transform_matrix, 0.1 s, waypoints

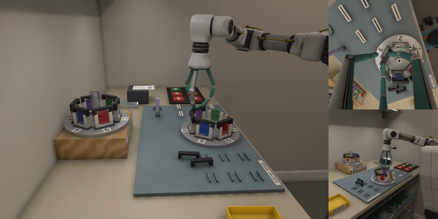R 536 -260 104, 1 1 -100, -52 85 0, 35, tips 0 -24 200, 21 11 198, -20 12 198. Base. Camera 679 570 414, -2 -93 -37, -100 2 0
matrix: -0.851 -0.525 0.011 0.536 -0.525 0.851 0.007 -0.260 -0.013 0.001 -1.000 0.104; gripper: 0.035; thumb: 0.000 -0.024 0.200; index: 0.021 0.011 0.198; middle: -0.020 0.012 0.198
base: 0.000 0.000 0.000

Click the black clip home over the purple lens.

matrix: -0.852 -0.524 0.007 0.536 -0.524 0.852 0.003 -0.261 -0.008 -0.001 -1.000 0.103; gripper: 0.037; index: 0.021 0.013 0.201; middle: -0.023 0.013 0.201
